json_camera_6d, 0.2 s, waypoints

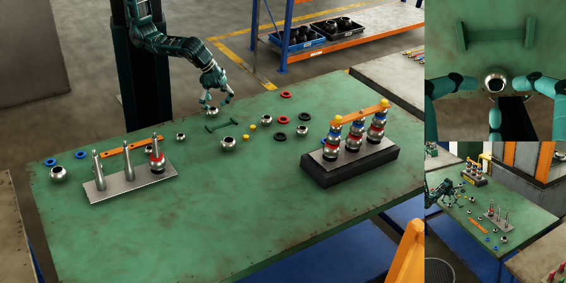R 3 -142 1695, 0 79 61, -100 -5 6, 54, tips 0 -36 140, 31 18 140, -31 18 140. Base. Camera 1806, 0 -79 -62
{"arm": {"position": [0.003, -0.142, 1.695], "rotation": [-0.080, 0.611, -0.788, -0.997, -0.049, 0.064], "gripper": 0.054, "thumb": [0.000, -0.036, 0.140], "index": [0.031, 0.018, 0.140], "middle": [-0.031, 0.018, 0.140]}, "base": [0.000, 0.000, 0.000]}

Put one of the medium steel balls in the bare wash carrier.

{"arm": {"position": [0.002, -0.130, 1.704], "rotation": [-0.083, 0.610, -0.788, -0.997, -0.051, 0.066], "gripper": 0.055, "thumb": [0.000, -0.035, 0.140], "index": [0.030, 0.018, 0.140], "middle": [-0.030, 0.018, 0.140]}, "base": [0.000, 0.000, 0.000]}
